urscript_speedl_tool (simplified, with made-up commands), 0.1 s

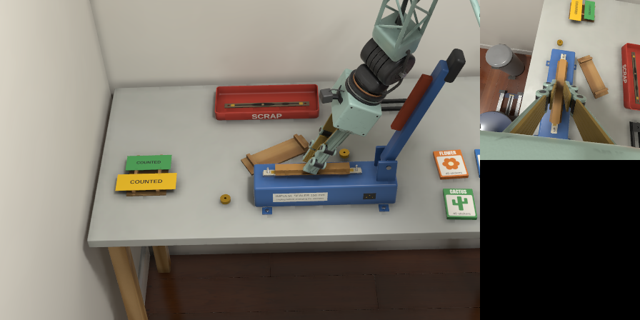R 99 1367 1299, -44 90 1, 2 -1 100, 20. Base. Camera 1486, -4 72 69, 100 5 0

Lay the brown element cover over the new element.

speedl(in_tool([-0.009, 0.000, 0.018, 0.00, 0.00, 0.00]), a=5)
rq_move(230)
set_base([0.000, 0.000, 0.00])
